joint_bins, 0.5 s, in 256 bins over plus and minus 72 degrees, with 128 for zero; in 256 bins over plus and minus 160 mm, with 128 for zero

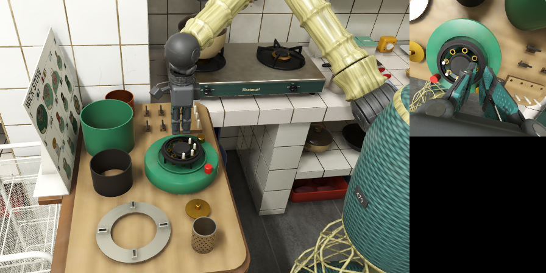R joints 145 47 41 114 -59 -75 48, 645 -261 140, 0 1 -100, 0 -100 -1, 17. Torso joints 500. Camera 756 587 800, -16 -76 -63, -98 16 6

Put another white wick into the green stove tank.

140 153 115 130 116 116 113 39 128
